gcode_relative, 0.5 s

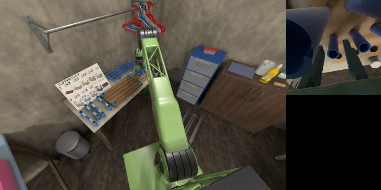R 1044 -148 68, 0 0 -100, 55 -84 0, 38. Base. Camera 14 169 890, 62 -22 -75, -33 -95 0

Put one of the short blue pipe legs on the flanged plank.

G91 G1 X-0.2 Y0.1 Z-1.1 A-0.5 B0.2 C0.0 S1.3
